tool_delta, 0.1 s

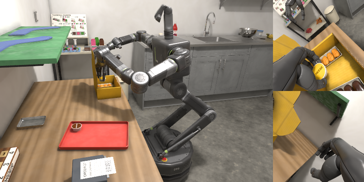R -305 442 1576, -43 85 -32, -68 -53 -51, 36, tips 15 21 124, 21 72 125, 4 73 125, -13 73 121, -28 75 109. L -219 490 1271, -5 100 -2, 28 0 -96, 42, tips 15 -18 124, 22 -74 125, 4 -76 125, -12 -69 122, -28 -71 109. Base. Camera 595, 1 42 91, 100 -2 0

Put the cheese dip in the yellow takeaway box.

R500500500500500500501t500499500i500501500m500500500r500500500l501500500 L500500514500500500485t500494500i500502500m500503499l500500500 B500500500
